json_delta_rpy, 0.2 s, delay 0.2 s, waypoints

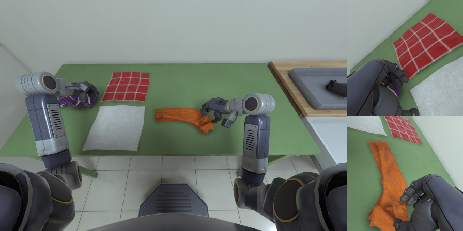R 442 -164 889, 4 3 -100, 74 67 5, 33, tips 15 23 124, 21 71 125, 4 71 125, -13 72 121, -28 74 110. L 508 374 931, 0 0 -100, -100 0 0, 52, tips 15 -14 124, 21 -80 125, 4 -80 125, -13 -81 122, -27 -83 109. Base. Head 0 56. Camera 105 1 1411, 56 0 -83, 0 -100 0

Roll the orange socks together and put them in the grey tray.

{"right": {"position": {"x": -23.9, "y": -10.9, "z": -18.0}, "rotation": {"roll": 10.1, "pitch": -11.0, "yaw": -4.1}, "grip": 0.39, "thumb": {"thumb_x": 0.1, "thumb_y": -2.9, "thumb_z": 0.0}, "index": {"index_x": 0.0, "index_y": 2.5, "index_z": 0.0}, "middle": {"middle_x": 0.0, "middle_y": 2.6, "middle_z": 0.0}, "ring": {"ring_x": 0.0, "ring_y": 2.5, "ring_z": 0.0}, "little": {"little_x": 0.0, "little_y": 2.4, "little_z": -0.1}}, "left": {"position": {"x": -0.3, "y": -0.1, "z": -0.4}, "rotation": {"roll": 0.1, "pitch": -0.1, "yaw": 0.5}, "thumb": {"thumb_x": 0.1, "thumb_y": 0.5, "thumb_z": -0.2}, "index": {"index_x": 0.0, "index_y": -1.0, "index_z": -0.6}, "middle": {"middle_x": 0.0, "middle_y": -0.4, "middle_z": -0.6}, "ring": {"ring_x": -0.2, "ring_y": -0.2, "ring_z": -0.4}, "little": {"little_x": 0.1, "little_y": -0.2, "little_z": 0.0}}, "base": {"forward": 0.2, "left": -0.3, "turn_left": 0.0}}
